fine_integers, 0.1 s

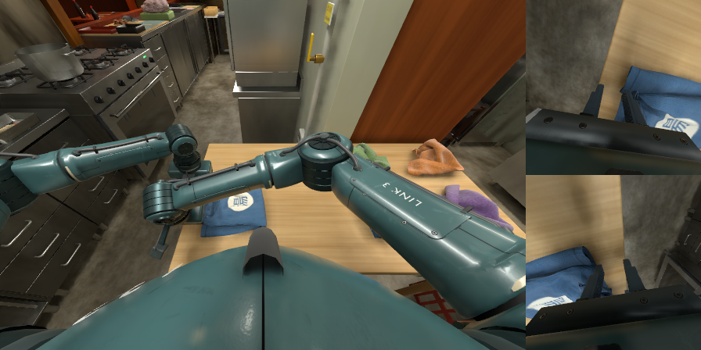R 346 216 835, 30 16 -94, -8 99 14, 35. L 451 215 835, 0 8 -100, 10 -99 -8, 35. Base. Head 0 49. Camera 108 0 1307, 66 0 -75, 0 -100 0
34568,21620,83474,-861,28182,2117,3544,45054,21524,83472,-30549,-1471,-72,3452,0,0,0,13,8511

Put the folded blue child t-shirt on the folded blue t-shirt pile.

34412,22599,83352,-751,28113,2790,3544,44836,23207,83263,-30031,-1441,-109,3452,-1,-23,-1,24,8509
